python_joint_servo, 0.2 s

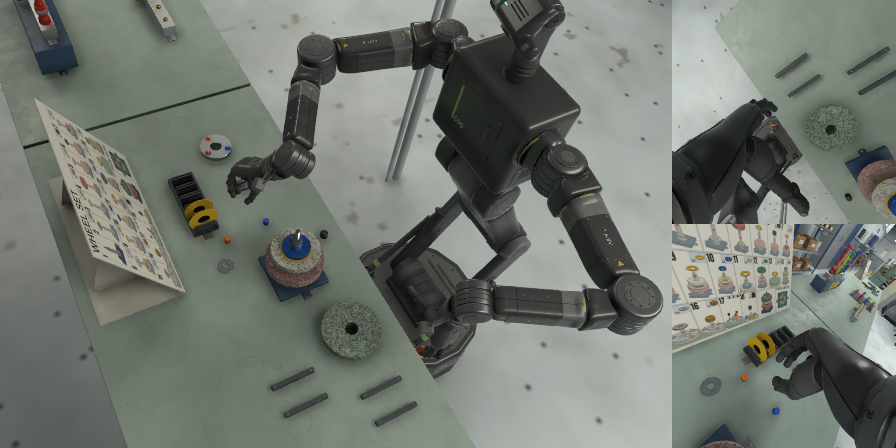R joints 82 23 -91 79 45 -98 124, 595 -167 1019, 19 4 -98, 43 -90 5, 22, tips 15 29 124, 24 65 126, 6 65 125, -10 40 66, -21 39 60. L joints 88 78 -92 111 97 -77 124, 394 319 1046, 8 -76 -65, 0 -65 76, 96, tips 15 31 111, 21 -125 111, 4 -125 113, -13 -125 109, -30 -120 89. Torso joints 393. Base. Camera 965 696 2294, -35 -45 -82, -87 48 11
right.servo_j([1.437, 0.394, -1.587, 1.385, 0.777, -1.709, 2.168])
right.gripper.move(0.022)
right.move_thumb(0.015, 0.029, 0.124)
right.move_index(0.024, 0.065, 0.126)
right.move_middle(0.006, 0.065, 0.125)
right.move_ring(-0.010, 0.040, 0.066)
right.move_little(-0.021, 0.039, 0.060)
left.servo_j([1.538, 1.366, -1.601, 1.930, 1.689, -1.350, 2.172])
left.gripper.move(0.096)
left.move_thumb(0.015, 0.031, 0.111)
left.move_index(0.021, -0.125, 0.111)
left.move_middle(0.004, -0.125, 0.113)
left.move_ring(-0.013, -0.125, 0.109)
left.move_little(-0.030, -0.120, 0.089)
torso.move(0.393)
base.move(0.000, 0.000, 0.000)

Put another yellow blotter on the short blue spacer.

right.servo_j([1.417, 0.380, -1.558, 1.238, 0.754, -1.686, 2.229])
right.gripper.move(0.017)
right.move_thumb(0.016, 0.031, 0.123)
right.move_index(0.024, 0.061, 0.125)
right.move_middle(0.006, 0.062, 0.124)
right.move_ring(-0.010, 0.040, 0.065)
right.move_little(-0.021, 0.039, 0.059)
